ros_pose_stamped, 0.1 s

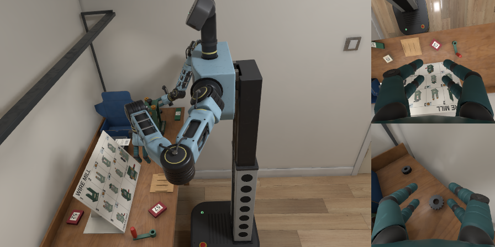R 399 -577 884, 71 -43 -56, -61 -77 -17, 58, tips 18 -37 131, 19 37 131, -19 37 131, -19 -37 131. L 330 235 1141, -1 0 -100, 16 99 0, 37, tips 19 27 131, 19 -26 131, -19 -26 131, -19 26 131. Base. Camera 83 1052 1897, 7 -80 -59, -100 -3 -8
right_pose: {position: {x: 0.3994, y: -0.5774, z: 0.8839}, orientation: {x: 0.820, y: -0.327, z: 0.463, w: 0.080}}
right_gripper: {position: 0.0578}
right_thumb: {thumb_x: 0.0181, thumb_y: -0.0369, thumb_z: 0.1314}
right_index: {index_x: 0.0186, index_y: 0.0371, index_z: 0.1309}
right_middle: {middle_x: -0.0186, middle_y: 0.0370, middle_z: 0.1313}
right_ring: {ring_x: -0.0186, ring_y: -0.0370, ring_z: 0.1312}
left_pose: {position: {x: 0.3297, y: 0.2352, z: 1.1411}, orientation: {x: -0.081, y: -0.997, z: -0.002, w: 0.003}}
left_gripper: {position: 0.0370}
left_thumb: {thumb_x: 0.0186, thumb_y: 0.0267, thumb_z: 0.1313}
left_index: {index_x: 0.0186, index_y: -0.0265, index_z: 0.1311}
left_middle: {middle_x: -0.0186, middle_y: -0.0263, middle_z: 0.1314}
left_ring: {ring_x: -0.0186, ring_y: 0.0264, ring_z: 0.1309}
base: {forward: 0.0000, left: 0.0000, turn_left: 0.000}

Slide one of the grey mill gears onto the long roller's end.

right_pose: {position: {x: 0.3998, y: -0.5777, z: 0.8634}, orientation: {x: 0.834, y: -0.235, z: 0.481, w: 0.131}}
right_gripper: {position: 0.0582}
right_thumb: {thumb_x: 0.0181, thumb_y: -0.0370, thumb_z: 0.1314}
right_index: {index_x: 0.0186, index_y: 0.0374, index_z: 0.1310}
right_middle: {middle_x: -0.0186, middle_y: 0.0373, middle_z: 0.1313}
right_ring: {ring_x: -0.0186, ring_y: -0.0373, ring_z: 0.1312}
left_pose: {position: {x: 0.3296, y: 0.2353, z: 1.1411}, orientation: {x: -0.081, y: -0.997, z: -0.001, w: 0.003}}
left_gripper: {position: 0.0373}
left_index: {index_x: 0.0186, index_y: -0.0261, index_z: 0.1308}
left_middle: {middle_x: -0.0186, middle_y: -0.0266, middle_z: 0.1315}
left_ring: {ring_x: -0.0186, ring_y: 0.0256, ring_z: 0.1314}
